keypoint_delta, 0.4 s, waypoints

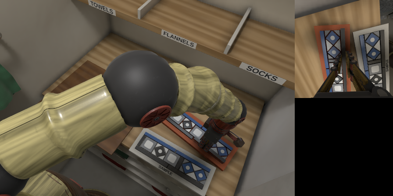R 270 792 308, -1 100 0, -68 0 -74, 14. Base. Camera 845, 3 83 56, 100 -3 0

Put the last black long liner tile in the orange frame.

R499500501497501497503501504 B500500500
